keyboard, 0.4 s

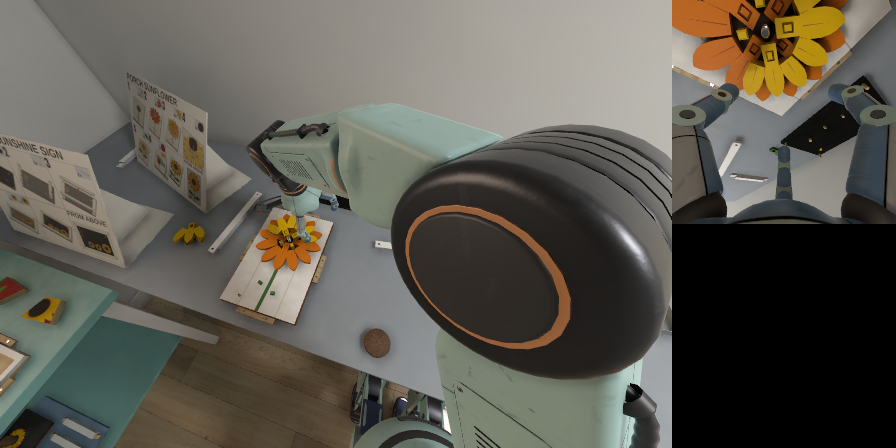R -65 489 357, 14 98 17, 15 -19 97, 109, tips 0 -63 147, 54 31 147, -54 31 147. Base. Camera 574, 0 83 56, 100 0 0

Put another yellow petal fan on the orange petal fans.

> a20 r27 w12 i11 e22 j23
